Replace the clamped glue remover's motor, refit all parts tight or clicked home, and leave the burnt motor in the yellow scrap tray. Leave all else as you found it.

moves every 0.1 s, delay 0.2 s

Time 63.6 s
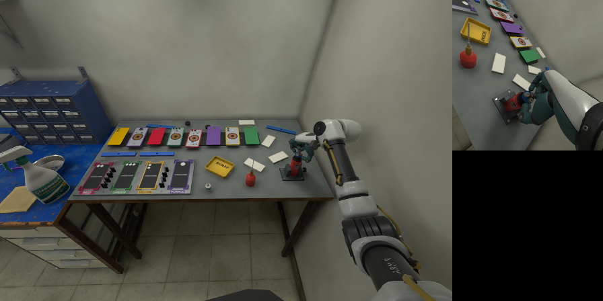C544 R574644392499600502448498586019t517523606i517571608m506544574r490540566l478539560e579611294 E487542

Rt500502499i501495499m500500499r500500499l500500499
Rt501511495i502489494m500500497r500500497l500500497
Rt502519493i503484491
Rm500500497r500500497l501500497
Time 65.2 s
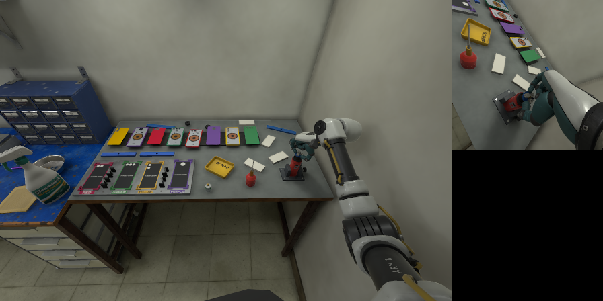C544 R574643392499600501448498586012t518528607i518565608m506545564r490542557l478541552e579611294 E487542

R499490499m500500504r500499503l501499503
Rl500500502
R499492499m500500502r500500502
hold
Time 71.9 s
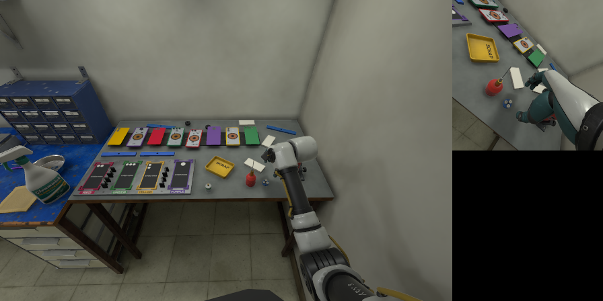C544 R546646381499600502477498597059t515511624i523585626m506585625r490540566l479539559e557628282 E487542

R541476514t500499500i500499500m500499500
R549488518t500505499i500498499m500497499r500500498l500501499
R549495518501500500500t500499500i500498500m500499500r500500499l501500500
R536501513t500504499i500494499m500495499r500500499l500500499
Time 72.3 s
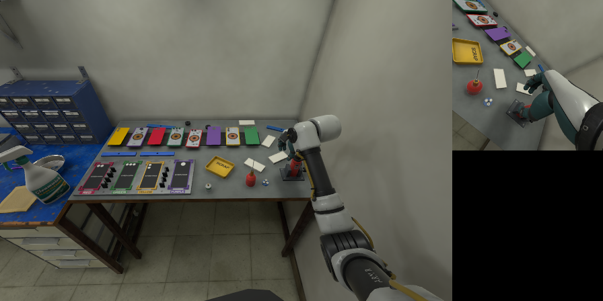C544 R558632385499600503477497597040t515520625i523575626m506575626r490540566l479539559e569620290 E487542

R521505506t500501500i500496500m500497500r500500501l500500501
R508504502501500500500t500503500i500499500m500499500
R502502500t500506500i500499500m500498500r500500498l500501498
R499500499t500501500m500499500r499500500l501500500
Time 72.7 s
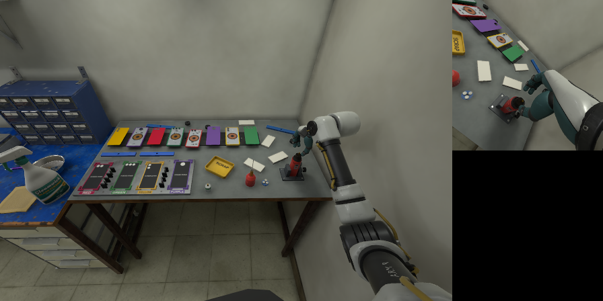C544 R573633392499600503477497597035t515522624i523572625m506572625r490540565l478539559e578613292 E487542

Rt500498500i500499500r500500501
Rl500500501
Rl500500501
hold
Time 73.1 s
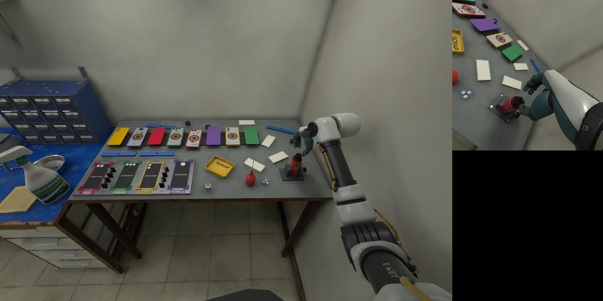C544 R574634392499600504477496597032t515524624i523571625m506571625r490540566l479539559e578614292 E487542

hold
R499502499
R499506499
R499511498
R499513498
R499512499
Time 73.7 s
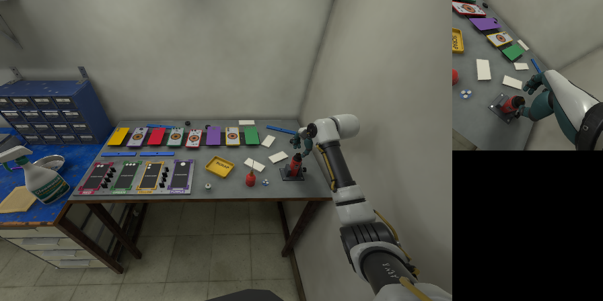C544 R574636392499600504477496597033t515522624i523571625m506571625r490540567l479539560e578614292 E487542

R499509499
R499504499
hold
hold
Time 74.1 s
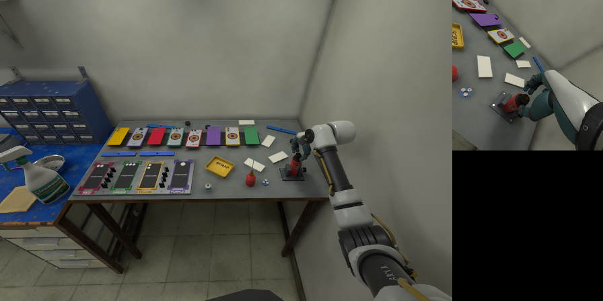C544 R574641392499600504477496597033t515522624i523571625m506571625r490540567l479539560e577616290 E487542

Rt500504500i500496500m500496500
hold
Rt500504500i500496500m500496500
Rt500503500i500496500m500496500
Rt500503500i500496500m500496500
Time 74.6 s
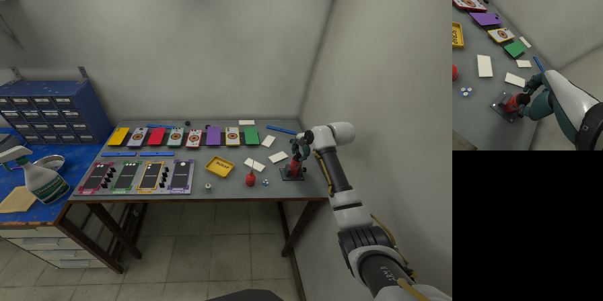C544 R574642392499600504477496597028t515525624i523568625m506568625r490540567l479539560e577616290 E487542

Rt500503500i500496500m500496500
Rt500503500i500496500m500496500
Rt500499500i500496500m500496500
Rt500501500i500499500m501500500
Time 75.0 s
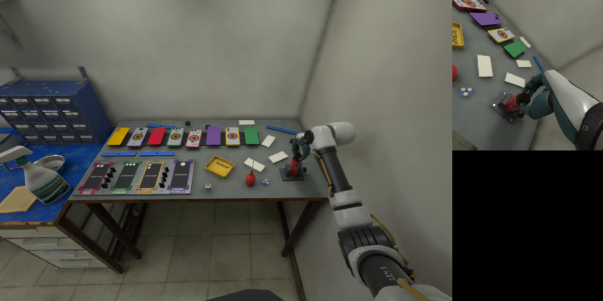C544 R574642392499600504477496597020t515528624i523564625m506563625r490540567l479539560e577616290 E487542

Rt501512497i499496498m500496498r500500498l500500499
Rt502523493i498491497m500491496r500500497l500500497
Rt503530489i498487495m499487494l501500497
Rt503528489m499487494r500500497
Rt503528489i498486495m499486494r500500497l501501498
